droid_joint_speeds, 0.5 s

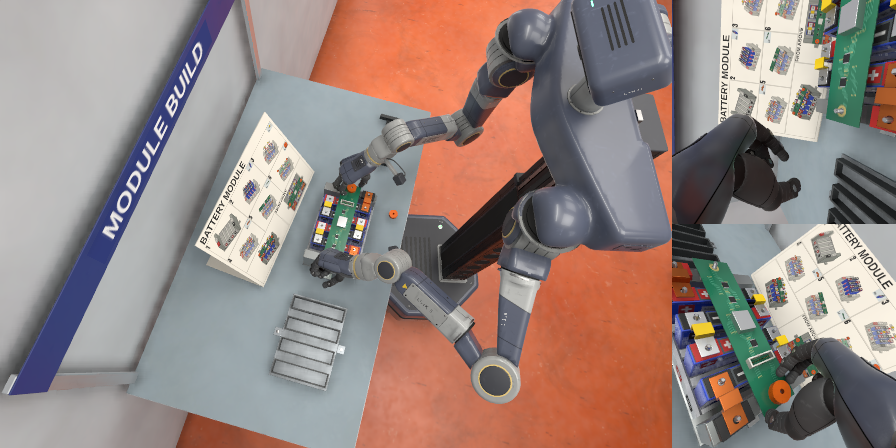R joints 0 4 -29 110 -3 -78 8, 417 -34 131, -1 0 -100, 93 36 -1, 40, tips 15 19 125, 24 75 126, 6 74 125, -10 40 66, -21 39 60. L joints 74 67 -109 112 20 -47 6, 501 258 182, 43 42 -80, -70 71 0, 13, tips 16 -27 125, 15 -66 125, 6 -43 74, -10 -40 66, -21 -39 60. Torso joints 730. Base. Camera 510 481 1244, -4 -33 -94, -100 -3 5

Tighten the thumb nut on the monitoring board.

[0.16, 0.12, 0.11, -0.11, 0.68, -0.11, -1.00, 0.59, 0.000, 0.000, 0.000, 0.000, 0.000, 0.000, 0.000, 0.000, 0.000, 0.000, 0.000, 0.000, 0.000, 0.000, 0.000, 0.00, 0.00, 0.00, 0.01, 0.00, 0.00, 0.00, 0.86, 0.000, 0.000, 0.000, 0.000, 0.000, 0.000, 0.000, 0.000, 0.000, 0.000, 0.000, 0.000, 0.000, 0.000, 0.000, 0.000, 0.000, 0.000, 0.000]
